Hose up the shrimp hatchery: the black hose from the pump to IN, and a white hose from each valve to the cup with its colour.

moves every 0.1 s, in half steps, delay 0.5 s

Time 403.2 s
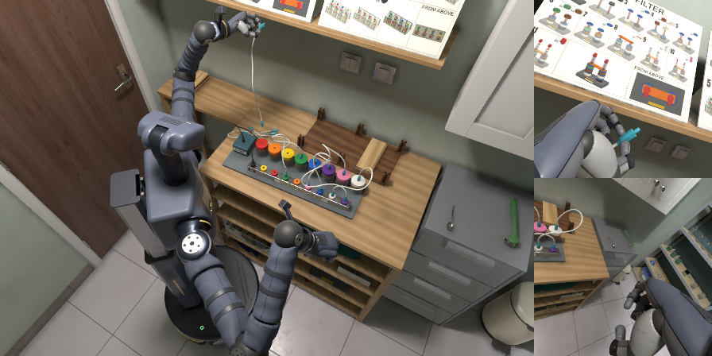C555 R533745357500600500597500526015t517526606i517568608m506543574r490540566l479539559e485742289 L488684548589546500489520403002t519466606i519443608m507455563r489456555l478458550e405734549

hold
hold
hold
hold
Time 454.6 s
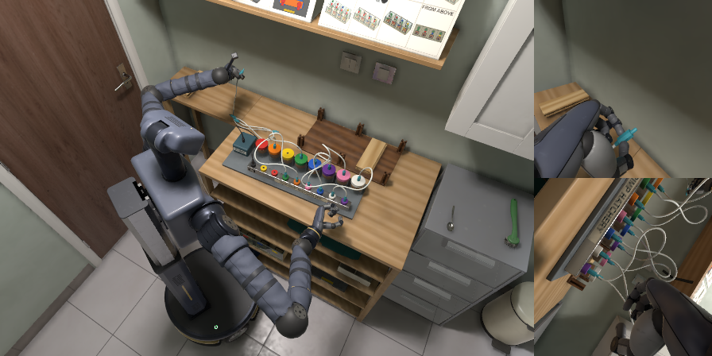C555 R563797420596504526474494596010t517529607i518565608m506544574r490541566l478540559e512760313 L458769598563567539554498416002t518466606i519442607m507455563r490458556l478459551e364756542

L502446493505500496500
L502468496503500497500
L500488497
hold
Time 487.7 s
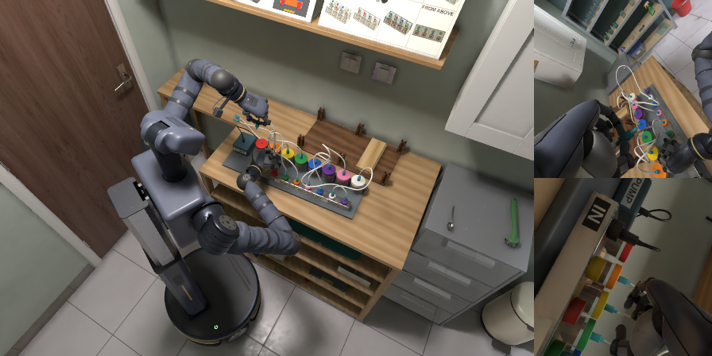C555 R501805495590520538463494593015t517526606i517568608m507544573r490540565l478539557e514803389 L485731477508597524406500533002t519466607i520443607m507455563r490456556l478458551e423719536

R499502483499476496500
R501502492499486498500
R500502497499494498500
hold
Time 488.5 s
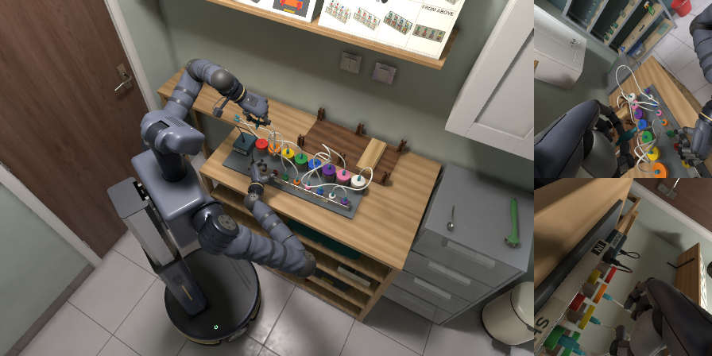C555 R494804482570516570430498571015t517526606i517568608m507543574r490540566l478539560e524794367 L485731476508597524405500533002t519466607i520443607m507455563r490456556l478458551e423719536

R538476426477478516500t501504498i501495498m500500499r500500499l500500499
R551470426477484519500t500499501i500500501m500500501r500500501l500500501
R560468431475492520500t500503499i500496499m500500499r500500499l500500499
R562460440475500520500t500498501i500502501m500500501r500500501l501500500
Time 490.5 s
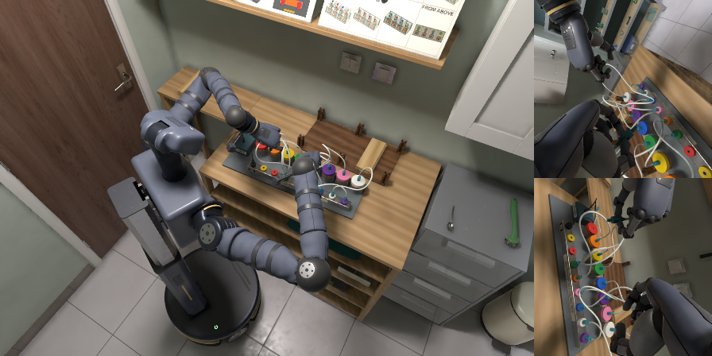C555 R536750435532595501495500600010t518529606i518565608m507543574r490540566l478539560e523720332 L499764470522583551411495545001t520465606i518442608m507455563r490456556l478458551e437729531

R510472484503514513500 L483590514539502469500t501492496i502508496e542560469
R505488493e497500497 L477584519539494469500t501490495i502510495e544572459
Re496496498 L478562518531488475500t501488493i502512493e534576462
L480534511517486486500t501486492i502514491l500500501e517562476
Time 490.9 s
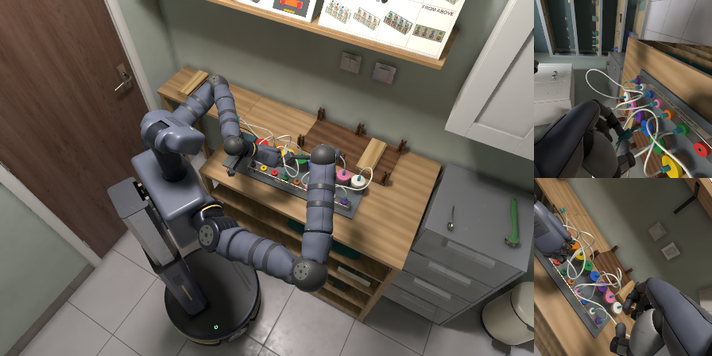C555 R541735426508600499522499598010t518529606i518565608m507543574r490540566l478539560e521717331 L500781471539563567415497553001t520465606i518443608m507455563r490456556l478458551e443738529

L486514501508486494500t501484491i503515491e485592497
L488510502506486495500t501486493i502513492e437654515
L485512517509484495500t501488494i502512493e418658510
L483512524511482494500t501486493i502513492e436610497
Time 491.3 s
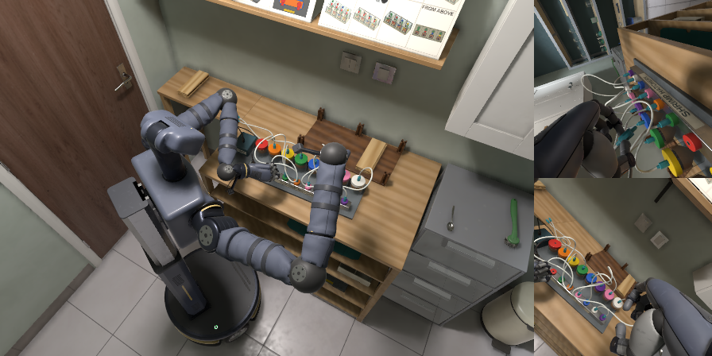C555 R543730423500600500530500595010t518529606i518565608m507543574r490540566l478539560e520716330 L496798475550532581415500552001t520465606i519442608m507455562r490456555l478458550e451753522

L480512526511478494500t502484491i502516490l501500500e441596484
L473516537512468496500i502515490e418616471
L471520557512464498500t502486493i503513492e403604475
L479522573504474502500t501485492i503515491e405562497
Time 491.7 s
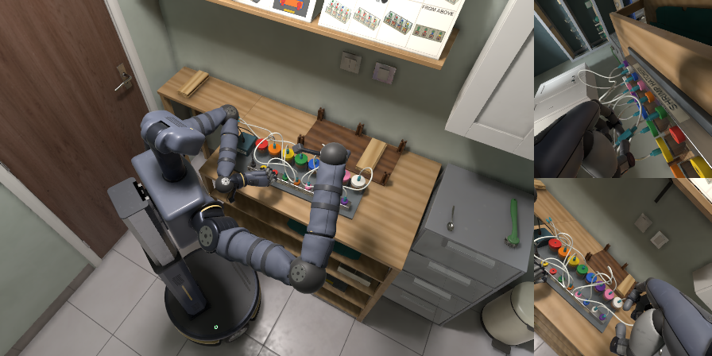C555 R543730423500600500530500595010t518529606i518565608m507543574r490540566l478539560e520716330 L493802476541523588409502542001t520465606i520442608m507455562r490456556l478458551e442779522

L492522573500488503500t502483490i504516489e417528515
L501524556497498503500e432516514
L504522533t501484491i503515490e454512506
L503512513t501489495i502511494e477506503
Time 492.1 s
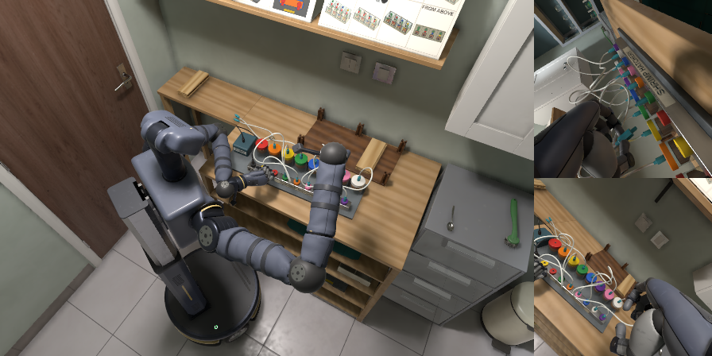C555 R543730423500600500530500595010t518529606i518565608m507543574r490540566l478539560e520716330 L488804483525516595403502525001t520465606i518443608m507455562r490456556l478458551e426800518

Lt500493497i501508496
L500500500500500500500t501493497
hold
hold
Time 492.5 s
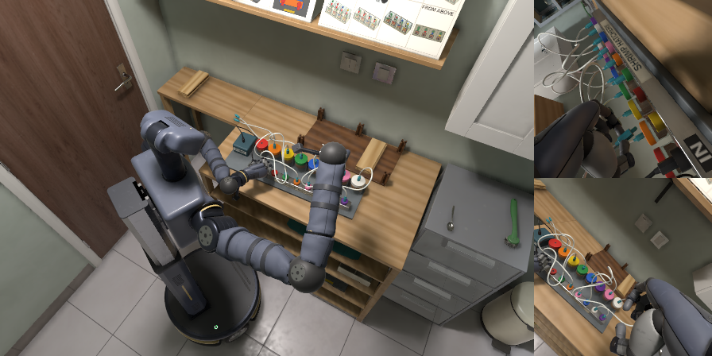C555 R543730424500600500530500595010t518529606i518565608m507543574r490540566l478539560e520716330 L486810497516517597401500517001t519465606i519443607m507455562r490456556l478458551e411805520

L500500500501500502500
L502506499506500511500e498508491
L503512497512500518500e495518481
L502518496510500512500
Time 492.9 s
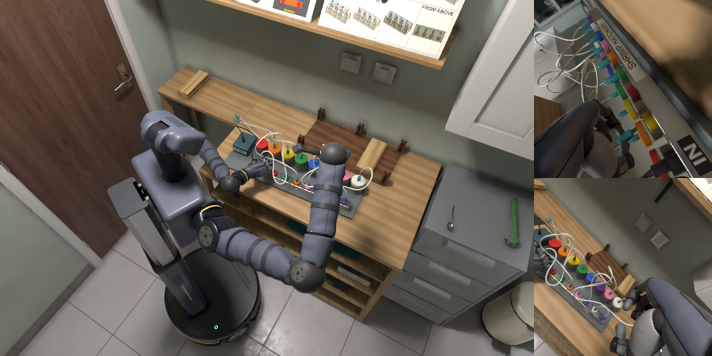C555 R543730423500600500530500595010t518529606i518565608m507543574r490540566l478539560e520716330 L486810497517517597401500517002t519466606i518443608m507455562r490456556l478458551e410805520

L500520497
L500518500
L500514500
L500508500
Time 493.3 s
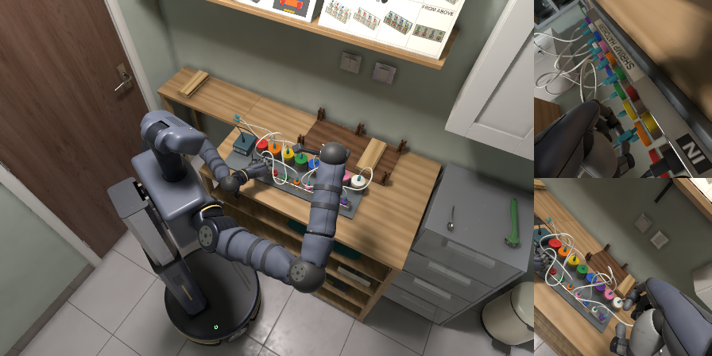C555 R543730423500600500530500595010t518529606i518565608m507543574r490540566l478539560e520716330 L486811497515514598402492517002t519466607i518443608m507455562r490456556l478458551e410807518

Lt501490495i502509494m500500501
Lt501488494i502511493
Lt502486493i503513492
Lt502485492i503514491
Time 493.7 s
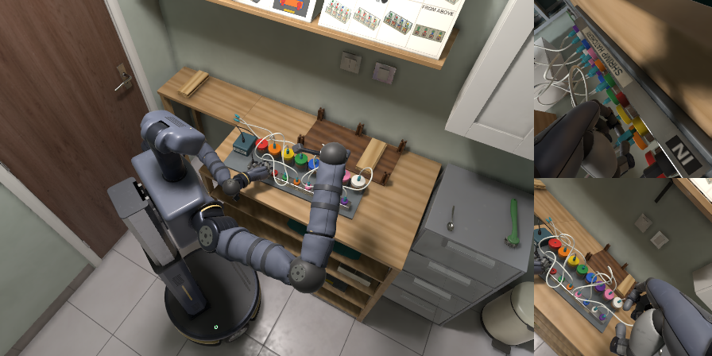C555 R543730423500600500530500595010t518529606i518565608m507543574r490540566l478539560e520716330 L486815497515512598402491517002t519466606i518443608m507455562r490456556l478458551e409808517

Lt503483491i504516490
Lt503482490i504516489
hold
Li504517488
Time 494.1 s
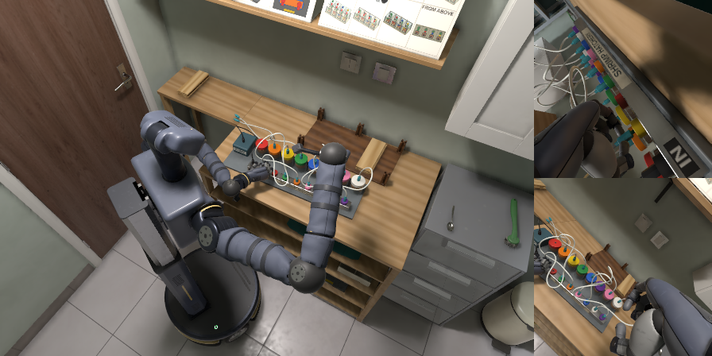C555 R543730423500600500530500595010t518529606i518565608m507543574r490540566l478539560e520716330 L486815496515512598402491517002t518465606i518443607m507455563r490456556l478458551e409808517

L498508501t504476484i506523482r500501500
L496514501t504475483
L496518501500500503500t504474483i506524481
L496518501
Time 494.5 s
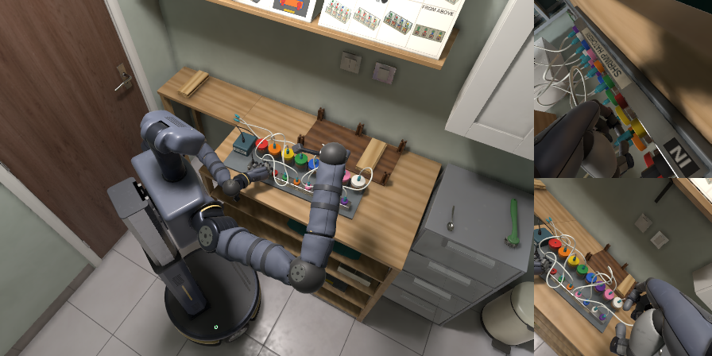C555 R543730423500600500530500595010t518529606i518565608m507543574r490540566l478539560e520716330 L486815497515512598402491517001t518465606i518443607m507455563r490456556l478458551e409808517

L495520504
L495524504
L494524505
L494524505t504475482
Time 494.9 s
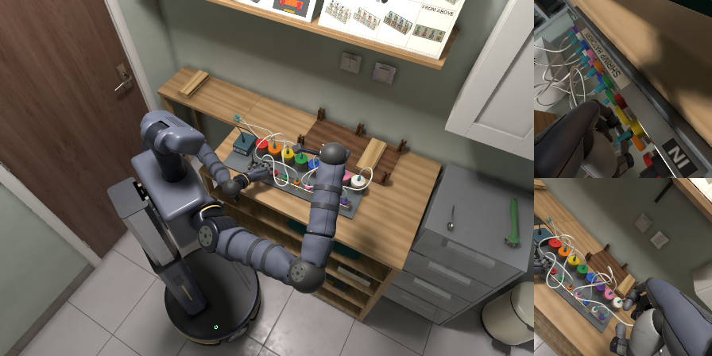C555 R543730423500600500530500595010t518529606i518565608m507543574r490540566l478539560e520716330 L486816496516512598402491517000t518464605i518442608m507455563r490457556l478458551e408809517

L494524505
hold
hold
L497510503500500503500t505478484i505523483
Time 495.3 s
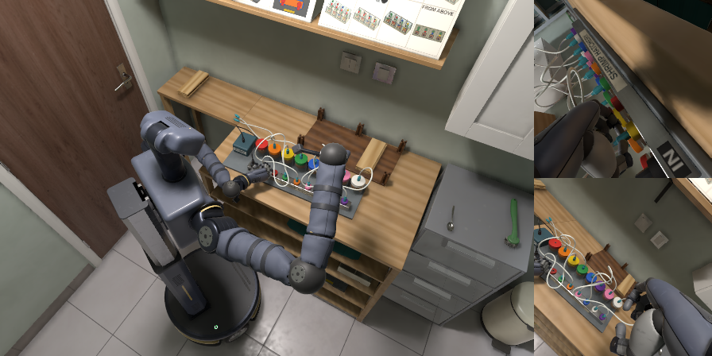C555 R543730423500600500530500595010t518529606i518565608m507543574r490540566l478539560e520716330 L486817497516512598402491517000t517463606i518442608m507455563r490457556l478458551e407809517

L500502500500500500500t502489494i502512494
L500500500t500501500i500501500
L497500500t500501500i500499500
L490496488500506500500t500502500i500497500
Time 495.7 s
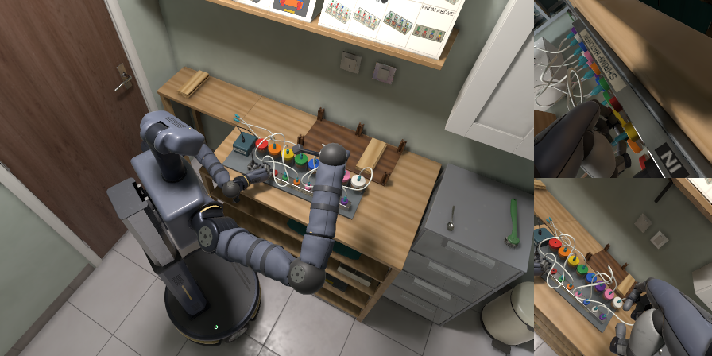C555 R543730423500600500530500595010t518529606i518565608m507543574r490540566l478539560e520716330 L486818497516513598402492517000t515463605i518442608m507455563r490457556l478458551e407809517

L480490475497512497500t500503499i500497499
L473484463495520494500t500508502i499492499m500501504r500501502l500501501
L472480459495526494500t501507502m500502507r500502506l501502505e478488518
L484478454496526495500t501505501i499496500m500502507r500501505l500501504e491490515
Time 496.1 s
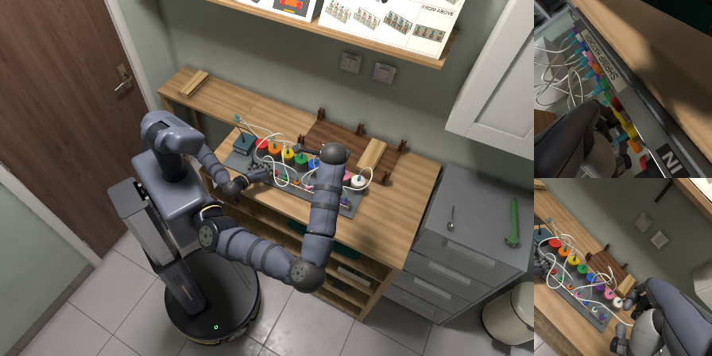C555 R543730423500600500530500595010t518529606i518565608m507543574r490540566l478539560e520716330 L486818496516513598402492517003t515465606i518440609m507455563r490457556l478458551e407809516

L499478454496522495500t501502499m500500506l501502504
L511482460496514495500t501501499m500499504r500502503l501502503
L515488467499508496500r500502504l501501503
L511494481m500500502
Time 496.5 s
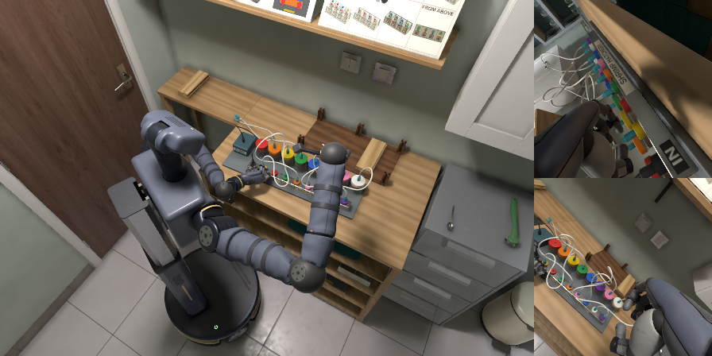C555 R542730423500600500530500595010t518529606i518565608m507543574r490540566l478539560e520716330 L481814488532515594406496533014t516473607i517432608m507457568r490459560l479460554e403809518

Lr500500502
Lr500499501l500500501
Ll500500501
hold
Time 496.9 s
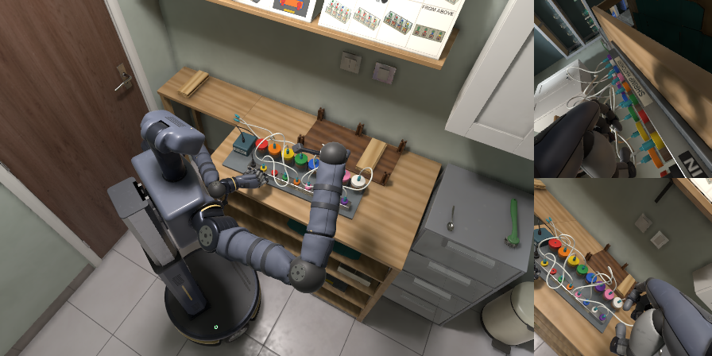C555 R543730423500600500530500595010t518529606i518565608m507543574r490540566l478539560e520716330 L484811480541516590409500542015t517474606i517432608m507456573r490461564l479461558e406809517

B500500506
B500500517
B500500531
R498500504 B500500543
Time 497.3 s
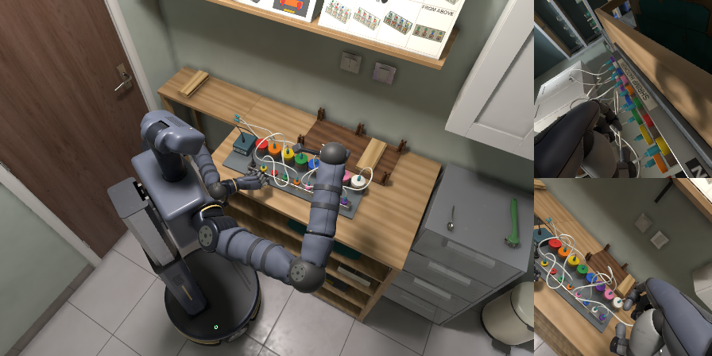C555 R543730423500600500530500595010t518529606i518565608m507543574r490540566l478539560e520716330 L484811480541516590409500542015t517474606i517432608m507456574r490460566l479461559e406809516

R499500506 L498500504 B500500554
R498500504 B500500562
B500500569
R498500501 B500500574
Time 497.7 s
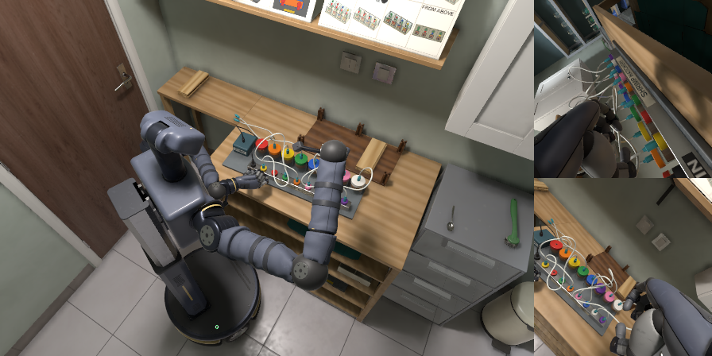C555 R542730431500600500524500597010t518529606i518565608m507543574r490540566l478539560e524716335 L479811484535515592407500536015t517474606i517432608m507456574r490460566l479461559e401809516

L498500501 B500500578
B500500578
B500500577
B500500574
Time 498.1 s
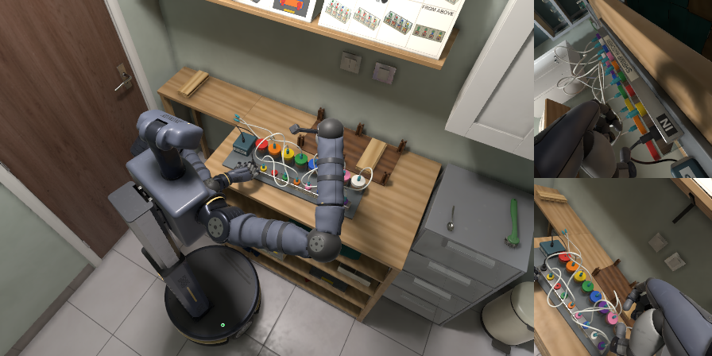C555 R535730456500600500505500600010t518529606i518565608m507543574r490540566l478539560e535716357 L464811496518516597402500518015t517474606i517432608m507456574r490460566l479461559e382809513

B500500569
B500500561
B500500552
B500500542
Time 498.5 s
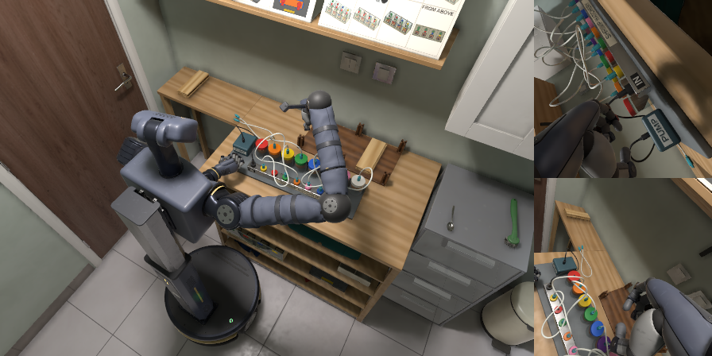C555 R523730481500600500485500599010t518529606i518565608m507543574r490540566l478539560e543716387 L445811505498516599400500498015t517474606i517432608m507456574r490460566l479461559e359809504

B500500530
R502500498 L502500498 B500500517
R504500496 L504500498
hold
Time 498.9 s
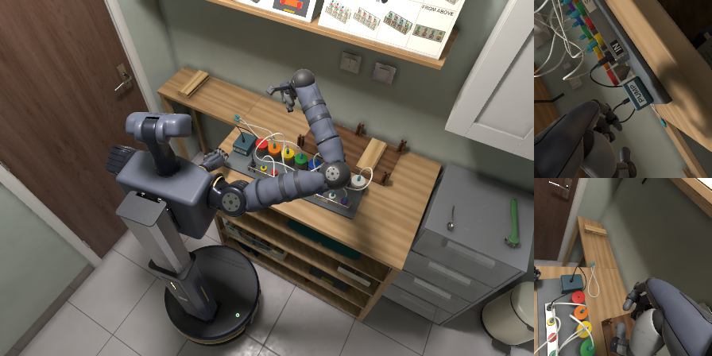C555 R507730500500600500467500594010t518529606i518565608m507543574r490540566l478539560e545716412 L426811510479516597402500479015t517474606i517432608m507456574r490460566l479461559e342809493

hold
hold
hold
E499500
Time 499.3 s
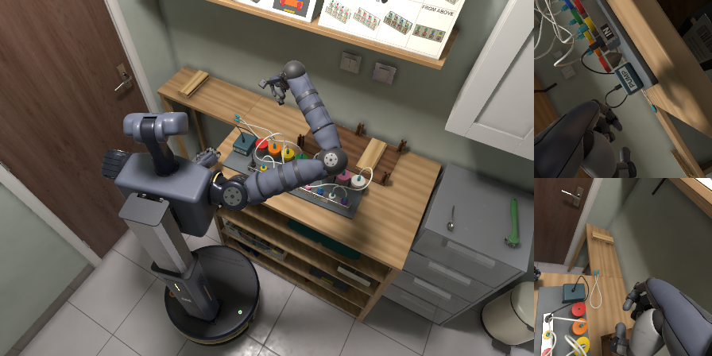C555 R502730506500600500461500592010t518529606i518565608m507543574r490540566l478539560e545716420 L420811511474516595404500473015t517474606i517432608m507456574r490460566l479461559e337809489

E485500
E458501
E425501
E401501
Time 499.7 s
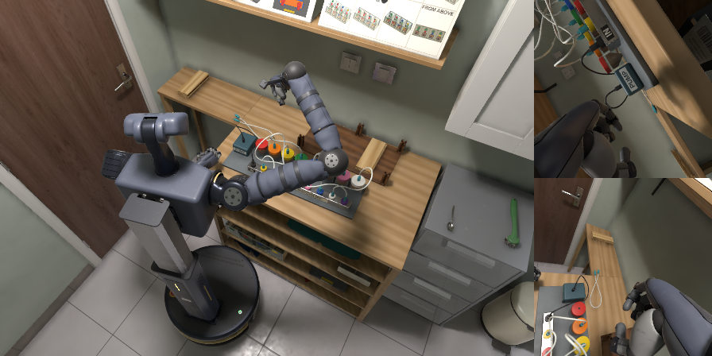C555 R502730506500600500461500592010t518529606i518565608m507543574r490540566l478539560e545716420 L421811511474516595404500473015t517474606i517432608m507456574r490460566l479461559e338810489

E396501
E413501
E445501
hold
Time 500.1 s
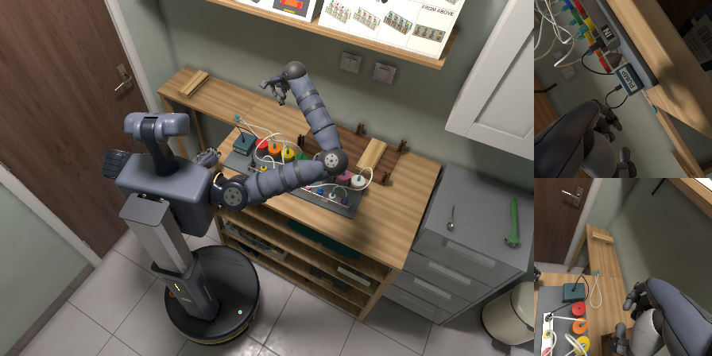C555 R502730505500600500462500592010t518529606i518565608m507543574r490540566l478539560e545716420 L421811511474515595404500473015t517474606i517432608m507456574r490460566l479461559e338810489

hold
hold
hold
hold
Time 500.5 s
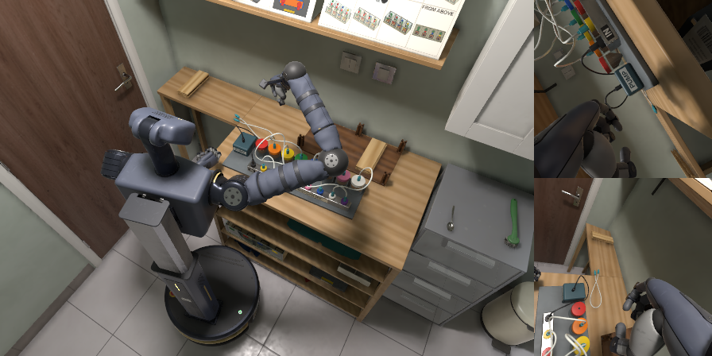C555 R502730505500600500462500592010t518529606i518565608m507543574r490540566l478539560e545716420 L421811511474515595404500473015t517474606i517432608m507456574r490460566l479461559e338810489

hold
R488510512503504501500
R477524528505510501500
R465538542508514502500
R456548555509516504500
R447560567513518506500
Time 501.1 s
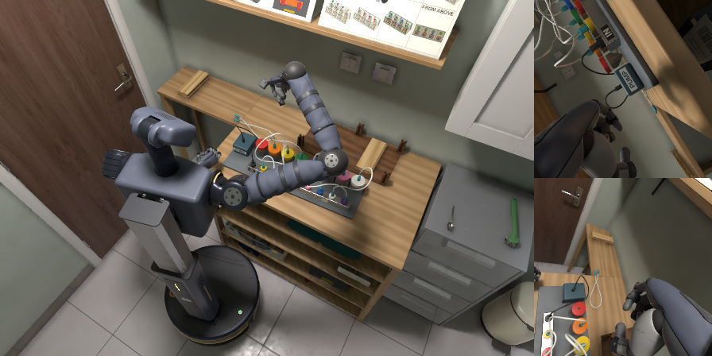C555 R502730505500600500462500592010t518529606i518565608m507543574r490540566l478539560e545716420 L421811511474515595404500473015t517474606i517432608m507456574r490460566l479461559e338810489

R441568573514520508500e487492548
R439574576515518510500e480488556
R438576579515516510500
R440578578516514511500
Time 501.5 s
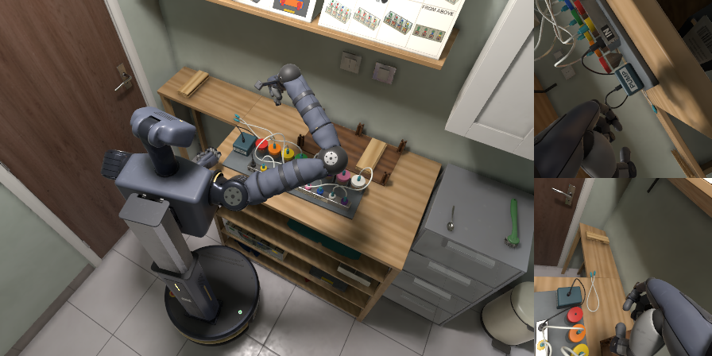C555 R497736512499600505469495595010t518529606i518565608m507543574r490540566l478539560e544716424 L421811511474515595404500473015t517474606i517432608m507456574r490460566l479461559e338810489

R441578577514512512500
R444580578514510512500
R444582578514508512500
R444584578513510513500
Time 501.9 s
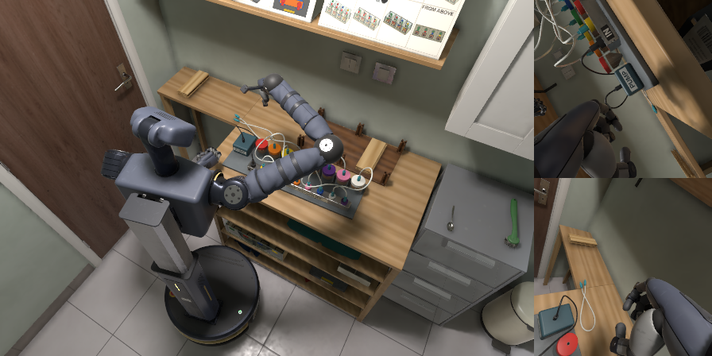C555 R484751528494599514482485597010t518529606i518565608m507543574r490540566l478539560e540714436 L421811511474515595404500473015t517474606i517432608m507456574r490460566l479461559e338809489

R446584577510514513500e457556584
R447586576508520509500e446562586
R449588575502526508500e436566585
R451590574495536508500e420568585
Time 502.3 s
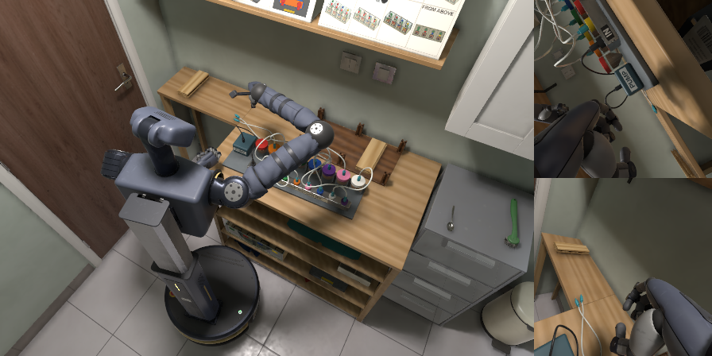C555 R470770547487596525493474596010t518529606i518565608m507543574r490540566l478539560e534719454 L421811511474516595404500473015t517474606i517432608m507456574r490460566l479461559e338809489

R455592569490546506500e404562581
R463598562484552508500e391560575
R471598557482552509500e390562561
R481592546484540508500e406562542
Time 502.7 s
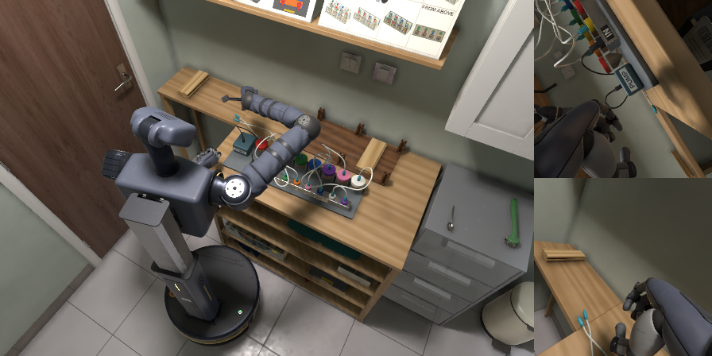C555 R458788563483594531507470595010t518529606i518565608m507543574r490540566l478539560e523731472 L421811511474516595404500473015t517474606i517432608m507456574r490460566l479461559e338809489

R491582536486526508500e429560526
R501564525491514505500e453548514
R502546515495506503500e471532506
R502524508
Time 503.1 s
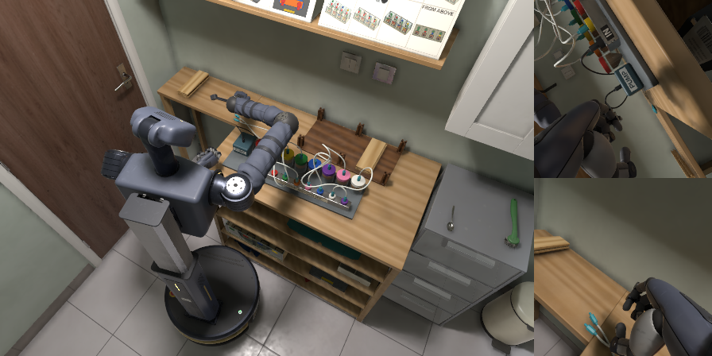C555 R450808577487596525541482590010t518529606i518565608m507543574r490540566l478539560e501745487 L421811511474516595404500473015t517474606i517432608m507456574r490460566l479461559e338810489

hold
R500500500
hold
hold
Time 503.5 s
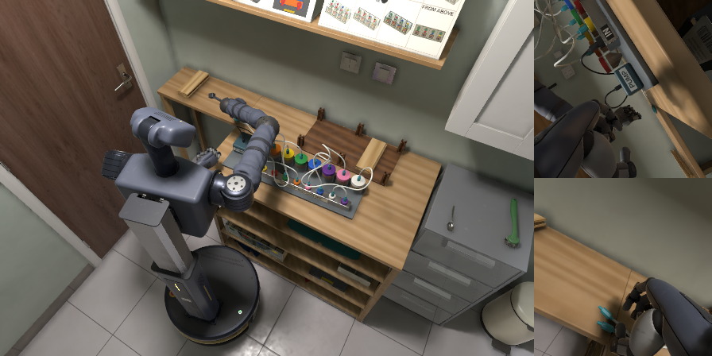C555 R449822582486597519552491585010t518529606i518565608m507543574r490540566l478539560e490755490 L421811511474516595404500473015t517474606i517432608m507456574r490460566l479461559e338810489

hold
hold
R498498501
hold
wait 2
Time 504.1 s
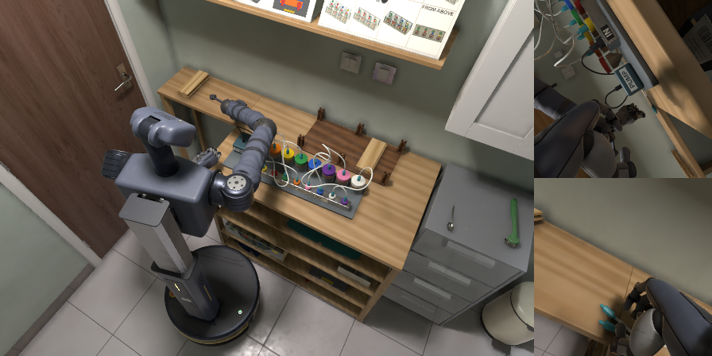C555 R449824583486597519552491585010t518529606i518565608m507543574r490540566l478539560e489755491 L421811511474516595404500473015t517474606i517432608m507456574r490460566l479461559e338810489

R502500499 B500500501
R504500500 L498500501 B500500503
R506500499500502500500 L496500500 B500500505
R508500498 L493500500500498500500 B500500507
R511500496500502500500 L493500500 B500500510
R516500495500502500500 L494500501500498500500 B500500512
R520500495500504500500 L494500501500498500500 B500500514
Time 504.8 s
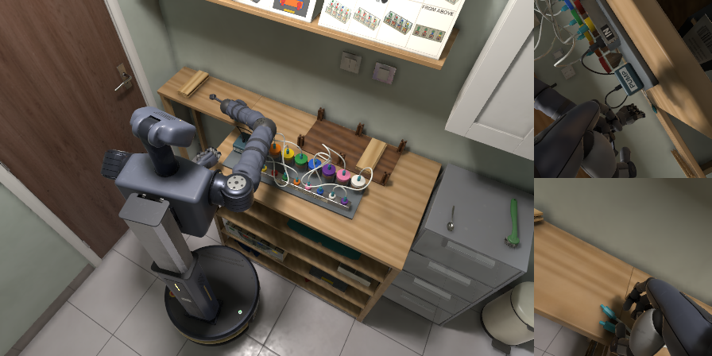C555 R449824583486597519552491585010t518529606i518565608m507543574r490540566l478539560e489755491 L420811511473515595404500473015t517474606i517432608m507456574r490460566l479461559e337810489

R527500494500506500500 L493500499500498500500 B500500516
R533500493500506500500 L493500499500498500500 B500500518
R536500492500506500500 L493500499500498500500 B500500520
R542498490500506500500e529490494 L496500500500498500500 B500500521
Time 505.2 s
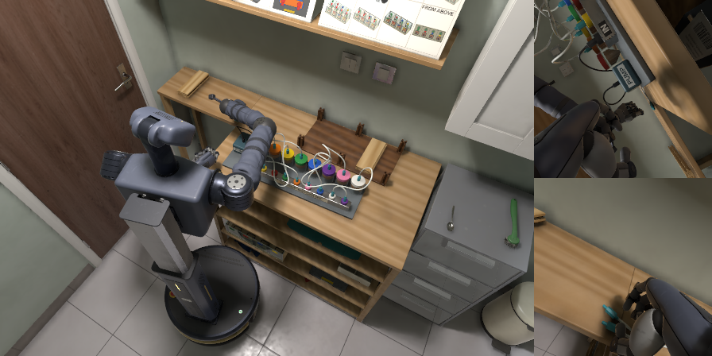C555 R447824583485597519551491585010t518529606i518565608m507543574r490540566l478539560e489755492 L417811511470516594405500470015t517474606i517432608m507456574r490460566l479461559e334809486

R546498489500506500500e532488493 L496500500500498500500 B500500522
R550500489500508500500e535492490 L496500500 B500500522
R552502489500508500500 B500500523
R554500488500510500500 L497500499500498500500 B500500524
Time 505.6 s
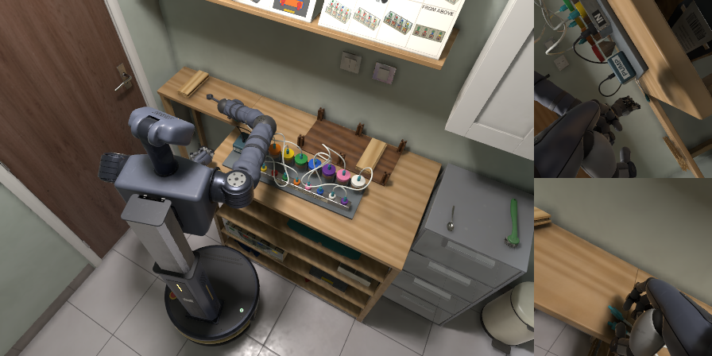C555 R444824584485597519551491586010t518529606i518565608m507543574r490540566l478539560e490755495 L410811511465516592407500464015t517474606i517432608m507456574r490460566l479461559e330809482

R554500489498510501500 L497500499 B500500525
R556500489500508500500 B500500524
R555500488500508500500e541490485 B500500524
R559500486500510500500e540488486 B500500523
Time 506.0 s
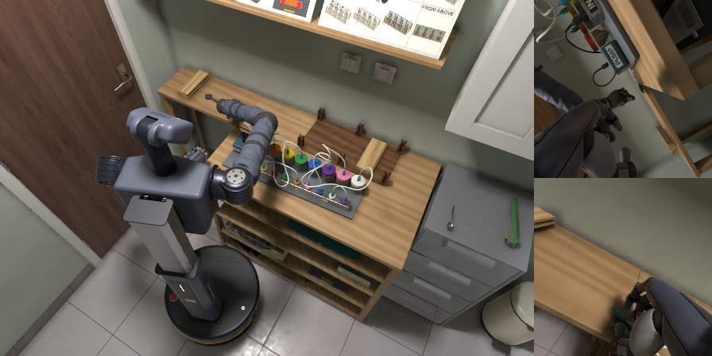C555 R443824584485597519549491586010t518529606i518565608m507543574r490540566l478539560e491753499 L402811511457515589410500456015t517474606i517432608m507456574r490460566l479461559e324809476

R557498487500510500500 B500500522
R555500489500510500500 L502500499 B500500521
R553498490500510500500 L504500501500502500500 B500500520
R551500490498508501500 L504500501 B500500519
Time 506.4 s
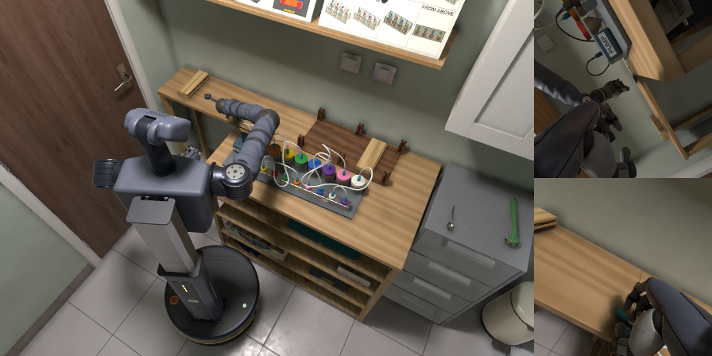C555 R442824584485597519549491587010t518529606i518565608m507543574r490540566l478539560e493752502 L394811510450516585414500449015t517474606i517432608m507456574r490460566l479461559e320809470

R547500490498506501500 L504500501 B500500517
R543500489500506500500e526490489 L506500501500502500500 B500500514
R541500490500508500500 L506500501 B500500512
R537500492500506500500 L506500501500502500500 B500500510
